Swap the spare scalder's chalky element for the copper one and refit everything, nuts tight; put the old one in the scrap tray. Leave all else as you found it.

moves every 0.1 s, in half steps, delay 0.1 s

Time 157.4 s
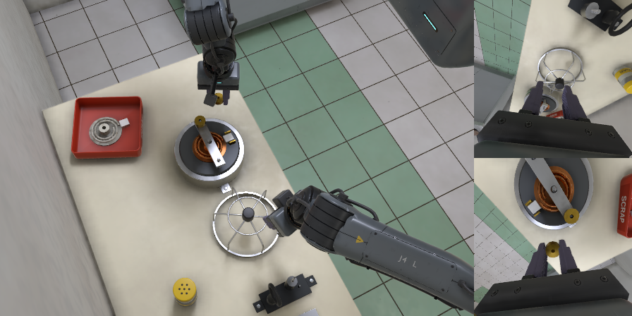C565 R499776414500600500400500491025e483660472 L531766338478594526424500435039e604680278

R501500418500406500500e505496412
R502498417500406500500e510504424
R504500418500406500500e514498420
R503502419500406500500e520488411
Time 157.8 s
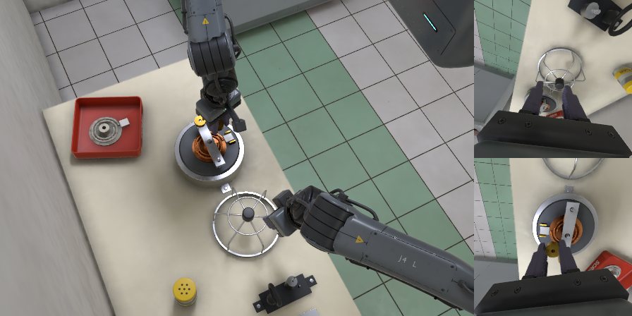C565 R499776395500600500432500427025e484659453 L531766338478594526424500435039e604680278

R501502423497406501500e523484413
R502512440498414499500
R500520458500426500500
R500514477500456500500
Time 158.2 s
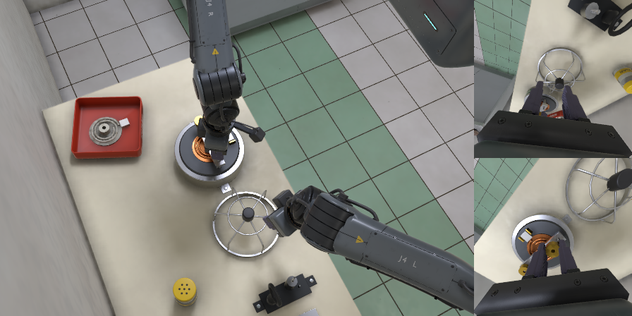C565 R500778380500600500493500400025e489657435 L531766338478594526424500435039e604680278

hold
R499500502
hold
R502500501500500500500
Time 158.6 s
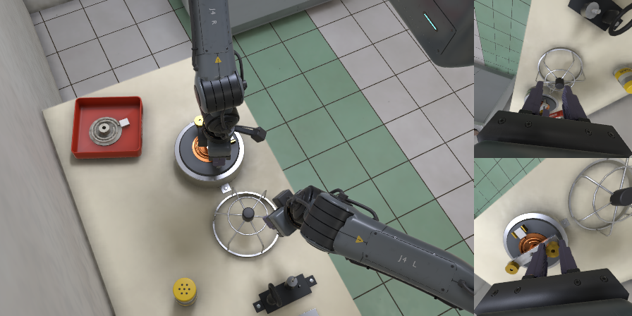C565 R500779378500600500505500400025e491657431 L531766338478594526424500435039e604680278

R500502500
R500506500
R500516500
R499520502
R500514500
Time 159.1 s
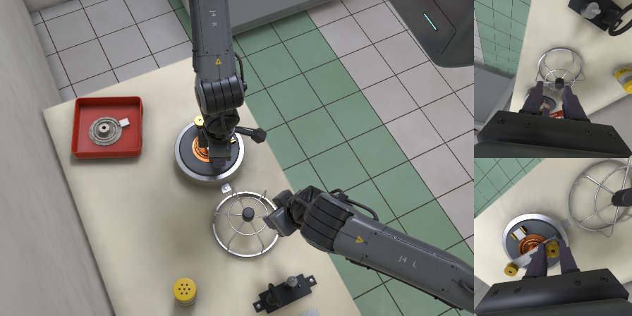C565 R500781378500600500506500400025e491658430 L531766338478594526424500435039e604680278

hold
hold
R502504501500546500500
R500504500500592500500
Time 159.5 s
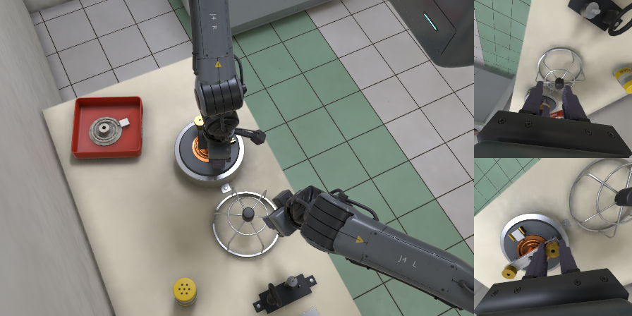C565 R500782378500600500506500400025e492659430 L531766338478594526424500435039e604680278

R500504500500608500500
R500504500500610500500
R500504500500612500500
R500504500500612500500
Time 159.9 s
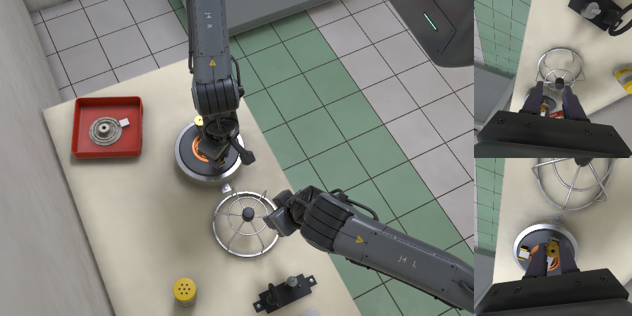C565 R500782378500600500436500423025e491666435 L531766338478594526424500435039e604680278

R500504500500610500500
R500504500500610500500
R500504500500612500500
R500504500500612500500
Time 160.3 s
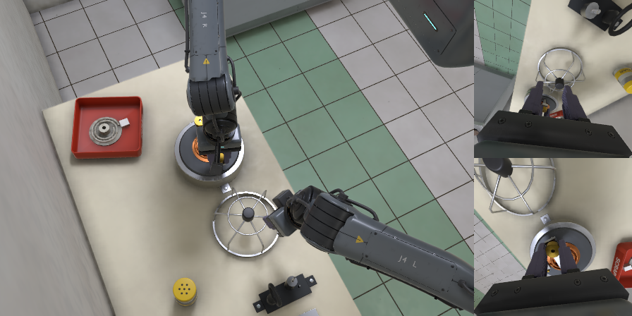C565 R500782378500600500400500497025e491674441 L531766338478594526424500435039e604680278

R500504500500610500500
R500504500500610500500
R500504500500612500500
R500504500500612500500
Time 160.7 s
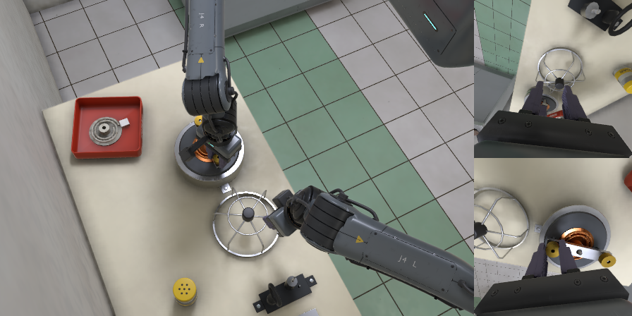C565 R500782378500600500431500572025e493682444 L531766338478594526424500435039e604680278

R500504500500610500500
R500504500500610500500
R500504500500612500500e509520508
R500504500500612500500e502506504
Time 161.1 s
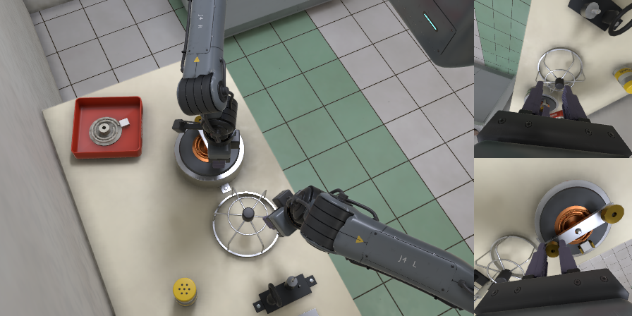C565 R500782378500600500507500600025e496688447 L531766338478594526424500435039e604680278

R500504500500610500500e500500500
R500504500500610500500e502504501
R500504500500610500500e501502503
R502504501500612500500e501502503
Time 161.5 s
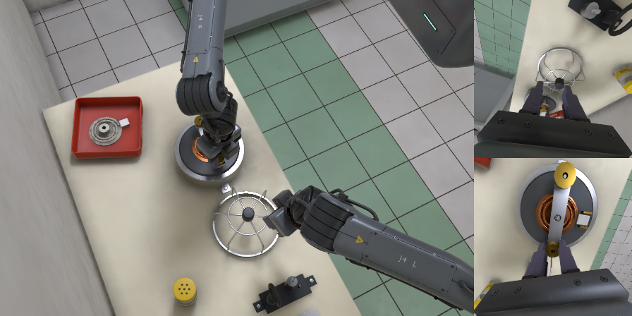C565 R500782378500600500579500561025e496689447 L531766338478594526424500435039e604680278

R502504501500610500500e501502503
R502502501500610500500e499500502
R502502501500612500500e502502501
R500502500500610500500e500500500
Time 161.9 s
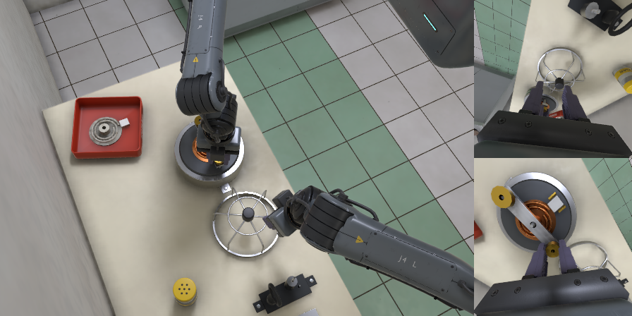C565 R500782378500600500598500482025e496689447 L531766338478594526424500435039e604680278

R500502500500610500500
R500500500500610500500e510518506
R500500500500608500500
R500500500500602500510
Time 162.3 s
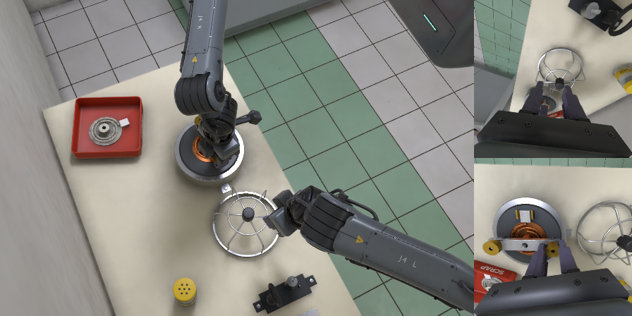C565 R500782378500600500552500414025e497691448 L531766338478594526424500435039e604680278

R500500500500564500500
hold
hold
R502500501500492500500
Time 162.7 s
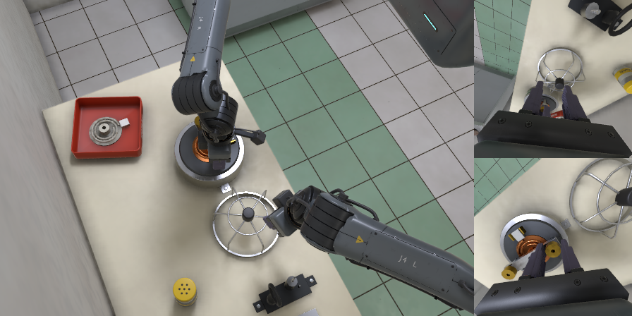C565 R500783378500600500505500400035e500695449 L531766338478594526424500435039e604680278

R502500501500454500500
R500500500500412500500e485476493
R498500499500394500500
R498498499500390500500
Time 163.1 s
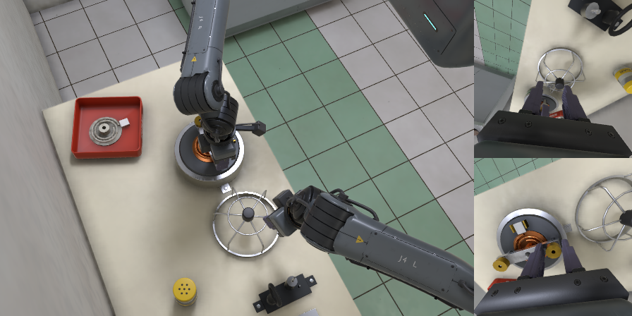C565 R500783378500600500539500408035e498692448 L531766338478594526424500435039e604680278

R500500500500390500500
R500500500500392500500e485470491
R501500498500392500500
R500498500500390500500
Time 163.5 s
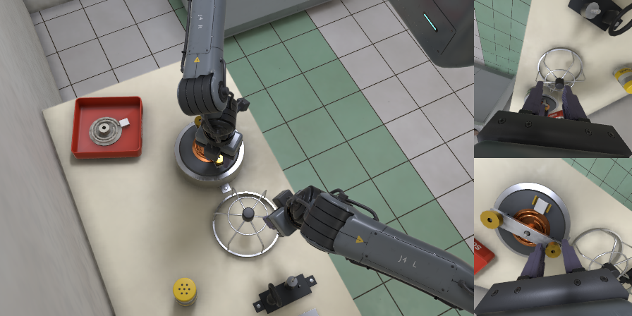C565 R500783378500600500595500467035e495686446 L531766338478594526424500435039e604680278

R500500500500390500500
R500500500500392500500e490466486
R500500500500392500500
R499500502500390500500
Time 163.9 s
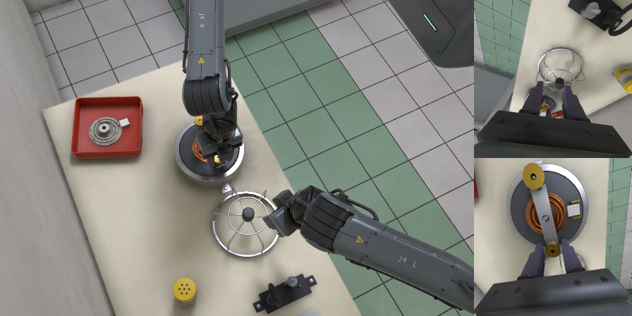C565 R500783378500600500587500549035e492680443 L531766338478594526424500435039e604680278

R500500500500392500500
R501498498500392500500e495464478
R500500500500392500500
R499500502500390500500
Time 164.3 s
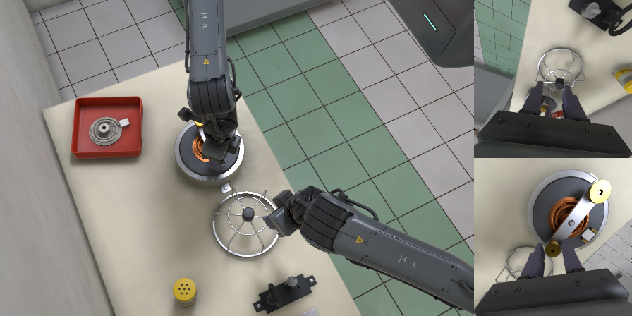C565 R500782378500600500522500597035e491673439 L531766338478594526424500435039e604680278

R500500500500390500500
R498498499500392500500
R500500500500392500500e500484488
R500500500500392500500e500498496
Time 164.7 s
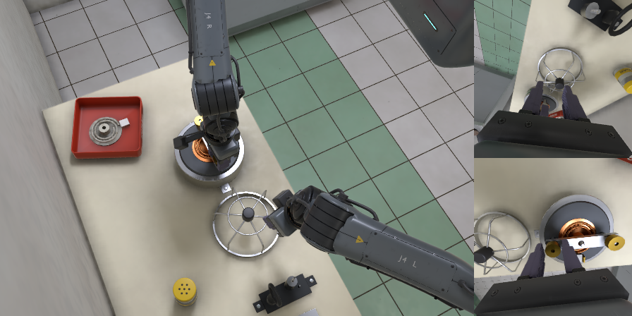C565 R500782378500600500442500582035e491665435 L531766338478594526424500435039e604680278

R502500501500392500500e499502502
R500500500500390500500e500502500
R500500500500390500500e500498500
R498500499500390500500e500496500
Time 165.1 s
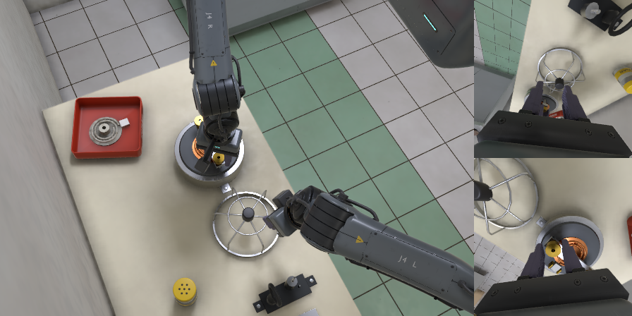C565 R500783379500600500401500512035e491665434 L531766338478594526424500435039e604680278

R500500500500390500500e500500500
R500500500500392500500e500502500
R500500500500392500500e500494496
R500500500500390500500
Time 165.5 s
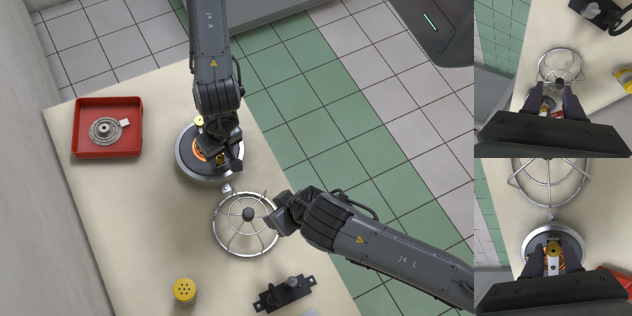C565 R500783378500600500425500434035e491665434 L531766338478594526424500435039e604680278

R501500498500390500500
R500500500500398500500
R500500500500438500500
R500500500500480500500
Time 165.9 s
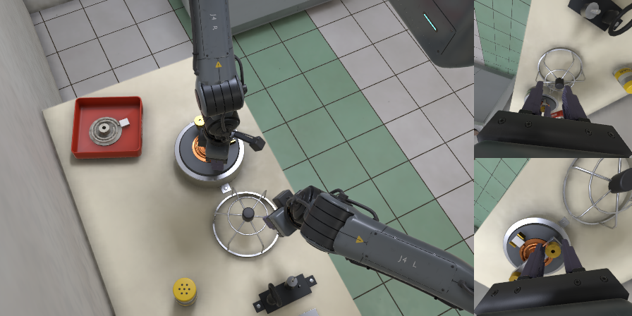C565 R500783378500600500497500400035e492659429 L531766338478594526424500435039e604680278

hold
R500498500500500500465
hold
hold
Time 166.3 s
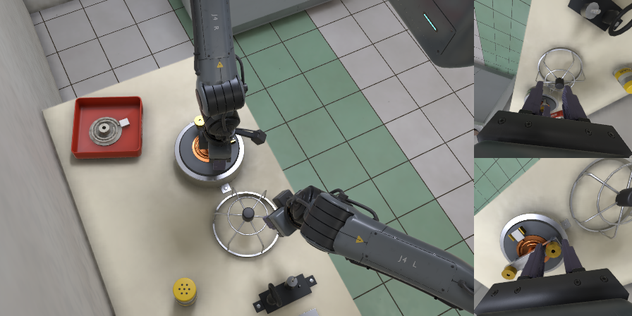C565 R500782378500600500506500400035e492658429 L531766338478594526424500435039e604680278

hold
hold
hold
hold
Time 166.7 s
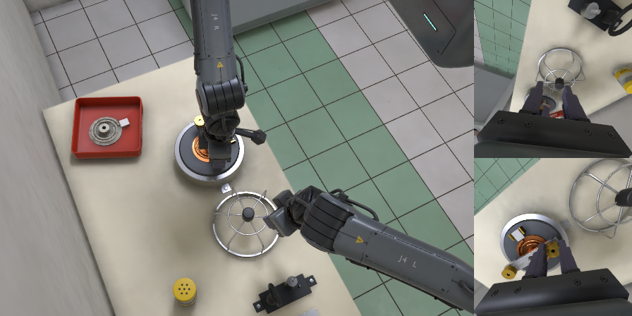C565 R500782378500600500506500400025e492658429 L531766338478594526424500435039e604680278

hold
R500502500500546500500
R500502500500594500500
R500502500500608500500
R500502500500610500500
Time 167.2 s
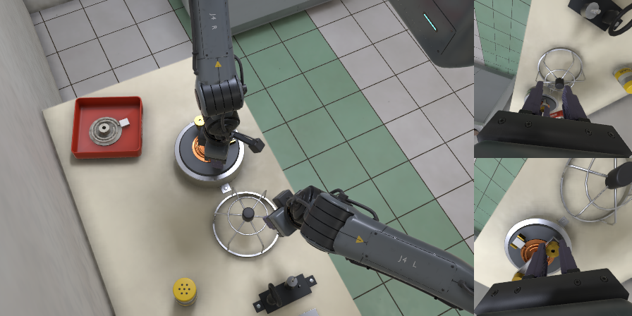C565 R500782378500600500472500404025e491661431 L531766338478594526424500435039e604680278

R500502500500610500500
R500502500500610500500
R500502500498610499500
R500502500498610499500
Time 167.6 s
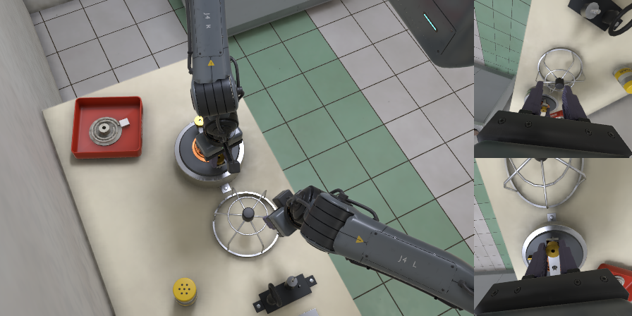C565 R500782378500600500410500457025e491669437 L531766338478594526424500435039e604680278

R502502501500610500500
R502502501500610500500
R502502501500608500500
R502502501500608500500
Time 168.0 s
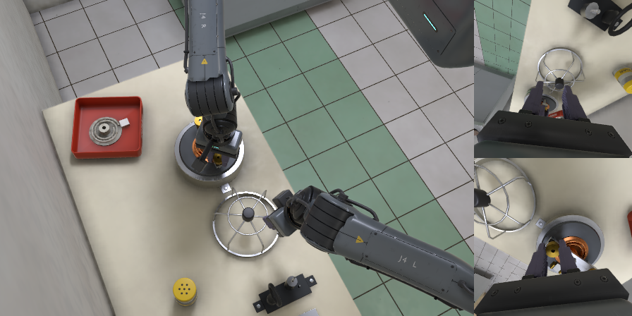C565 R500782378500600500408500539025e492677442 L531766338478594526424500435039e604680278

R502502501500610500500
R502502501500608500500
R502502501500608500500
R502502501500610500500
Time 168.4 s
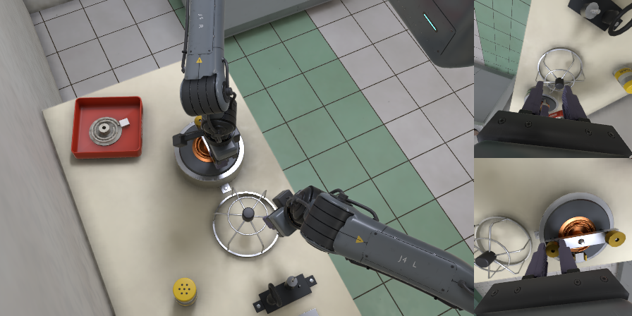C565 R499782378500600500467500594025e494684445 L531766338478594526424500435039e604680278

R502502501500610500500
R502502501500608500500e506512506
R502502501500608500500e502502501
R502502501500608500500e498498499
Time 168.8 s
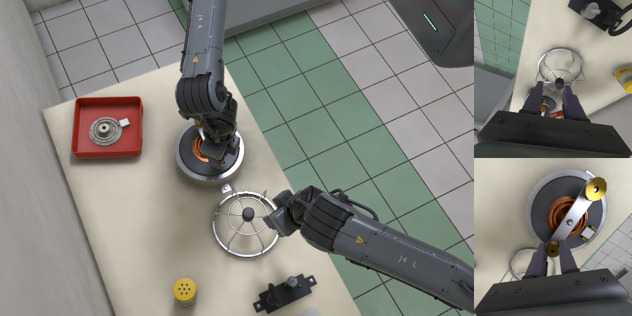C565 R499782378500600500548500588025e496689447 L531766338478594526424500435039e604680278

R500502500500610500500e500500500
R500502500500610500500e500502500
R500502500500610500500e500500500
R500502500500608500500e502502501
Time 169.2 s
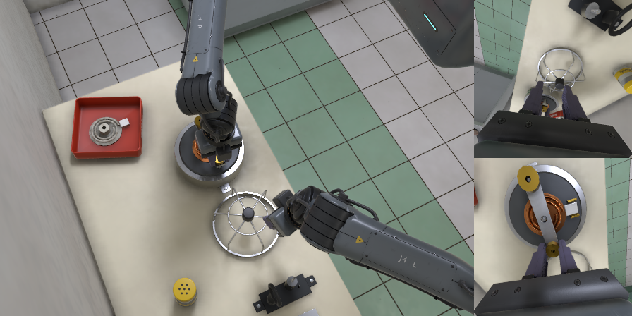C565 R500783378500600500597500523025e496689447 L531766338478594526424500435039e604680278

R500502500500608500500e500498500
R500502500500610500500e500500500
R500502500500610500500e500502500
R500502500500608500500
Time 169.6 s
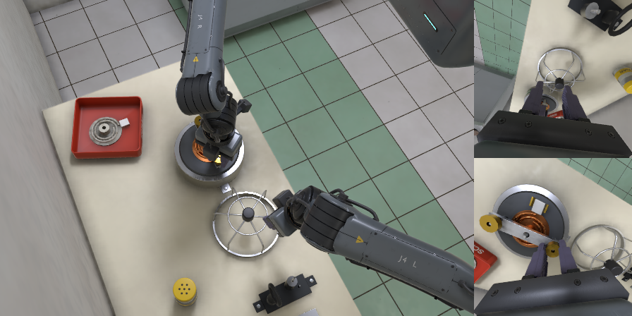C565 R500783378500600500582500443025e496689447 L531766338478594526424500435039e604680278

R500502500500608500500
R500502500500602500510e513520506
R500502500500564500500
R500500500500522500500
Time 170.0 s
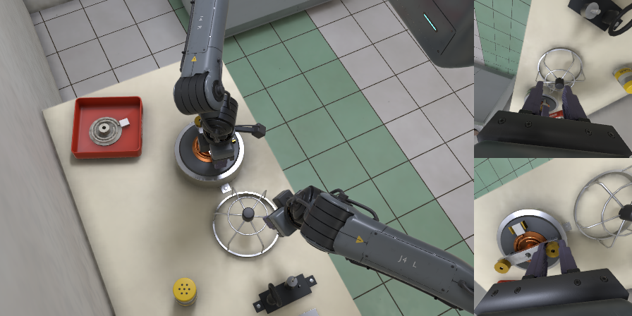C565 R500783378500600500515500401025e498693448 L531766338478594526424500435039e604680278

hold
hold
hold
R500500500500492500500
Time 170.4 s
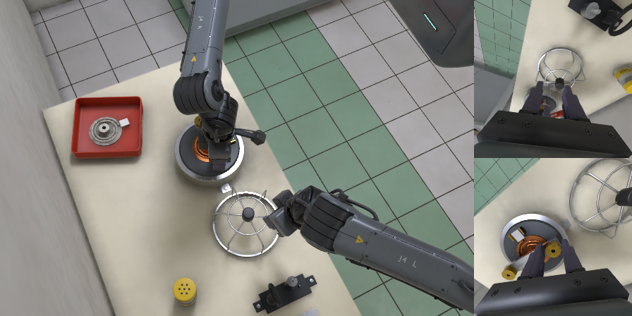C565 R500783378500600500505500400035e499693448 L531766338478594526424500435039e604680278

R500500500500454500500
R500500500500412500500
R500500500500394500500
R500500500500392500500e483470489
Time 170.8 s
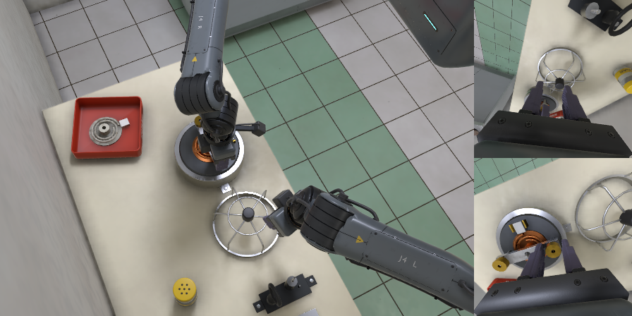C565 R500783378500600500539500408035e497691448 L531766338478594526424500435039e604680278

R500500500500390500500
R498498499500390500500
R501500498500392500500
R500500500500392500500
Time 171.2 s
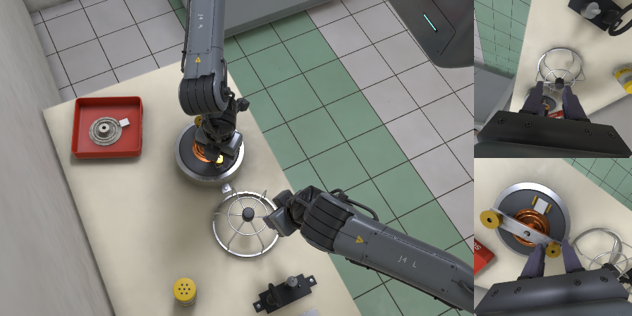C565 R500783378500600500595500468035e494685446 L531766338478594526424500435039e604680278

R500500500500390500500e489466484
R500500500500390500500
R500498500500392500500
R500500500500392500500
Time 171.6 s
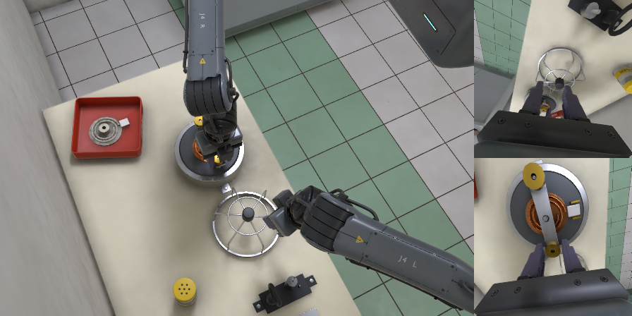C565 R500783378500600500587500549035e492678442 L531766338478594526424500435039e604680278

R500500500500390500500e495464478
R500500500500390500500
R500498500500392500500
R500500500500392500500
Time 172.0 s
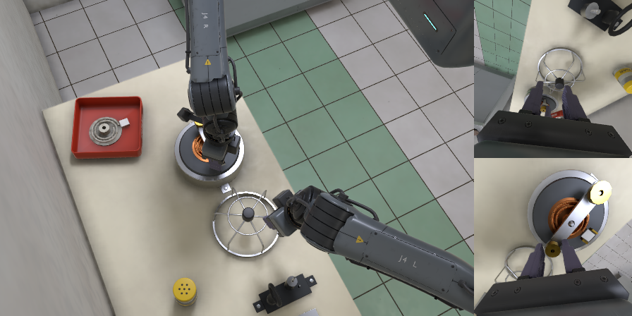C565 R500783378500600500522500598035e491671438 L531766338478594526424500435039e604680278

R498500499500392500500
R500500500500390500500e501478484
R500500500500390500500e499494497
R502500501500392500500e500504504
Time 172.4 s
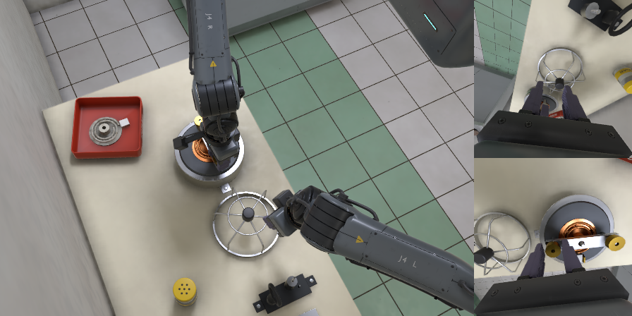C565 R499783378500600500442500582035e491665434 L531766338478594526424500435039e604680278

R500500500500392500500e500504504
R498500499500390500500e500500500
R500500500500392500500e499496502
R500498500500392500500e499500502
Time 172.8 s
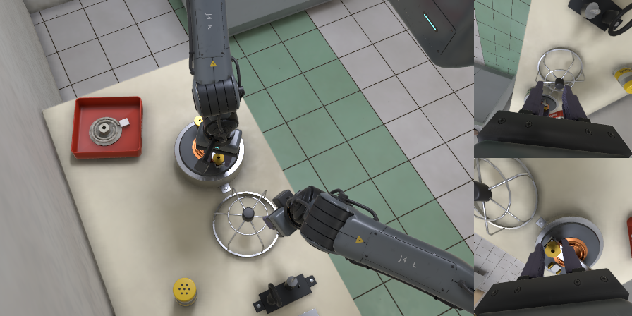C565 R500783378500600500401500512035e491666434 L531766338478594526424500435039e604680278

R500500500500390500500e500500500
R500500500500390500500e500498500
R500500500500390500500e500496500
R500500500500392500500
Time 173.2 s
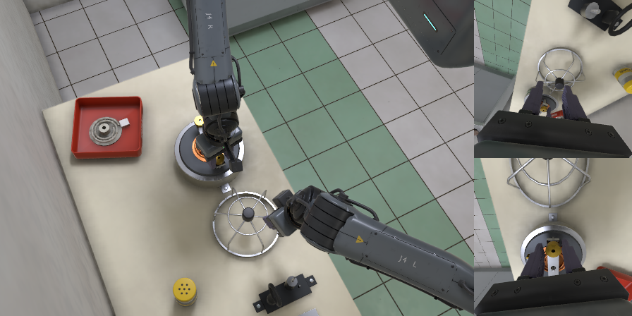C565 R500783378500600500425500434035e491665434 L531766338478594526424500435039e604680278

R500500500500392500500
R500500500500398500500
R500500500500438500500
R500500500500480500500
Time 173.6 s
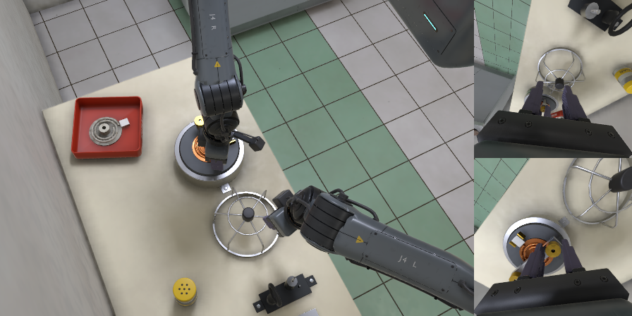C565 R500783378500600500496500400035e492660430 L531766338478594526424500435039e604680278

hold
R502500501501500498465
hold
R500500500
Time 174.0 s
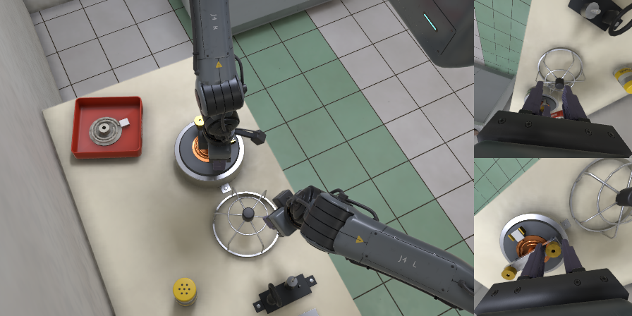C565 R500783378500600500506500400035e492659429 L531766338478594526424500435039e604680278

hold
hold
hold
hold
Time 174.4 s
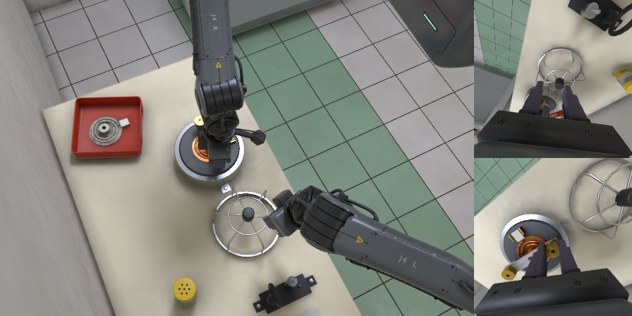C565 R500783378501600500506500400025e492659429 L531766338478594526424500435039e604680278

hold
R500500500500546500500
R500500500500592500500
R500500500500608500500
R500500500500610500500
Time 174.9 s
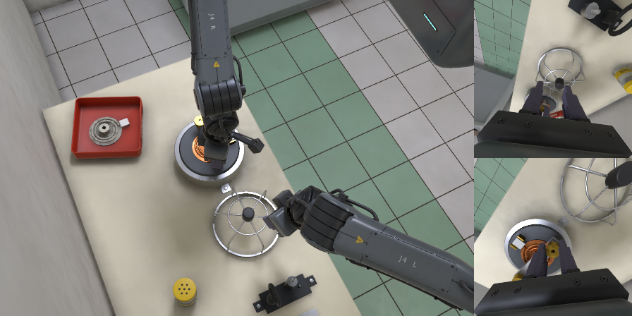C565 R500783378500600500472500404025e491662432 L531766338478594526424500435039e604680278

R499500502500610500500
R499500502500608500500
R499500502500608500500
R499500502500610500500
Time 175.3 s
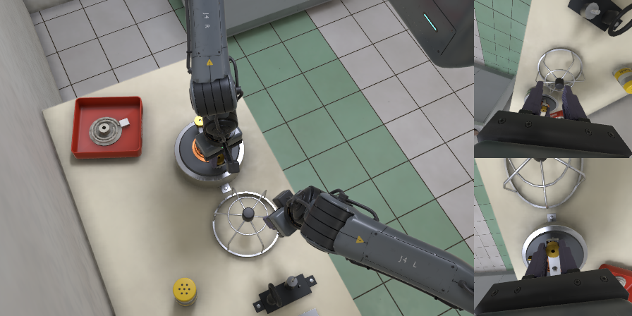C565 R500783378500600500410500457025e491670438 L531766338478594526424500435039e604680278

R501500503500610500500
R502500501500608500500
R502500501500608500500
R502500501500608500500
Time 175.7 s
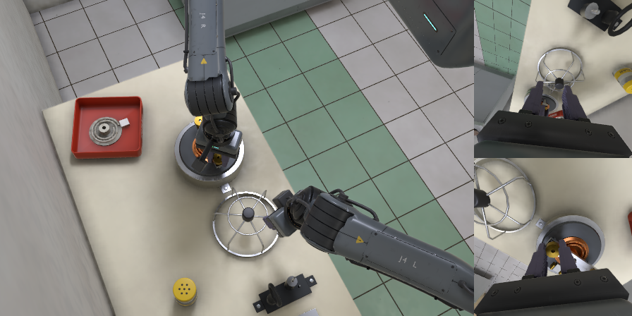C565 R499783378500600500408500539025e492678442 L531766338478594526424500435039e604680278

R502500501500608500500
R502500501500608500500
R502500501500610500500
R502500501500610500500
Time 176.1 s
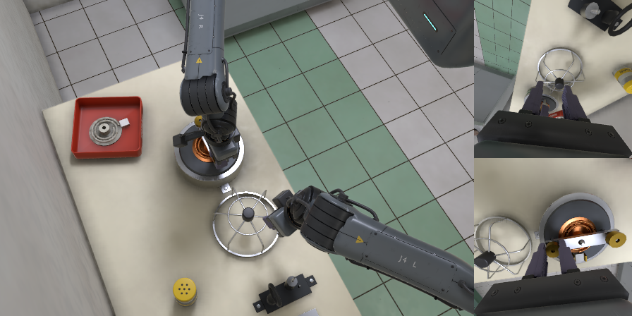C565 R499783378500600500467500594025e494685445 L531766338478594526424500435039e604680278

R502500501500608500500
R502500501500608500500e504508505
R502500501498608499500e498498499
R502500501500608500500e497496501
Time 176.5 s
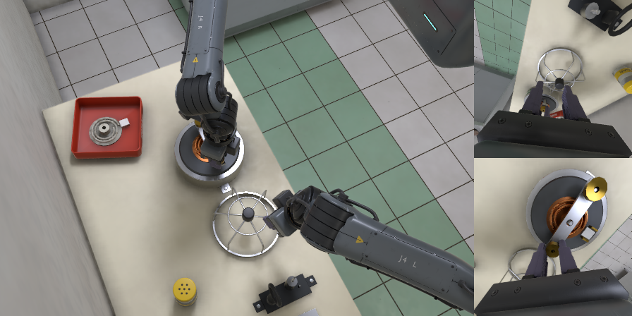C565 R499783378500600500548500588025e497690447 L531766338478594526424500435039e604680278

R502500501500610500500e498498499
R500500500500610500500e501502503
R500500500500608500500e499498502
R500500500500608500500e501500503
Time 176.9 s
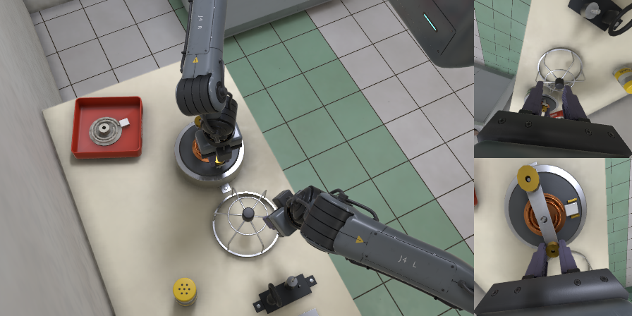C565 R500783378500600500597500523025e496690447 L531766338478594526424500435039e604680278

R500500500500610500500e501502503
R500500500500610500500e499500502
R500500500500610500500e501502503
R500500500500608500500
